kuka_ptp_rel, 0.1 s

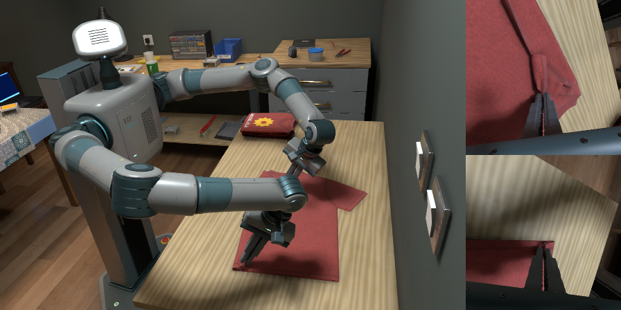R joints 100 30 -116 75 -62 96 -61, 605 -258 830, -46 -8 -88, -87 -16 47, 4. L joints 99 9 -115 64 -59 99 -59, 622 100 845, -44 19 -88, -84 26 48, 4. Torso joints 588. Base. Camera 916 -883 1572, -39 77 -51, 91 39 -10

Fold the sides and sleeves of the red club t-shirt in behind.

R: PTP_REL {A1 -0.23, A2 -0.26, A3 -0.02, A4 -0.57, A5 0.10, A6 0.29, A7 -0.23}
R: GRIP(3.7)
L: PTP_REL {A1 -0.54, A2 -0.38, A3 -0.03, A4 -1.15, A5 -0.11, A6 0.40, A7 -1.13}
L: GRIP(4.0)
